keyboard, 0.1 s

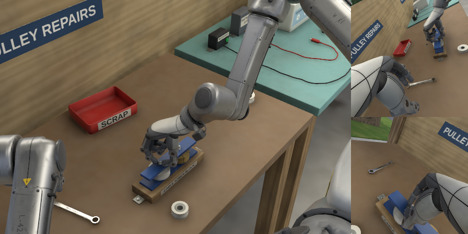R -35 788 819, -10 99 -11, -95 -6 32, 0, tips 18 38 122, 19 62 124, 7 47 80, -11 44 72. L -250 680 605, 0 100 0, -8 0 -100, 47, tips 13 -19 134, 26 -82 135, 6 -82 135, -11 -44 71. Base. Camera 861, 0 61 79, 100 -1 0

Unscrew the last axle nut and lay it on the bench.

R> q1 thumb 0 2 -1 index 1 -1 -1 middle 0 0 -2 ring 0 0 -1 L> x1
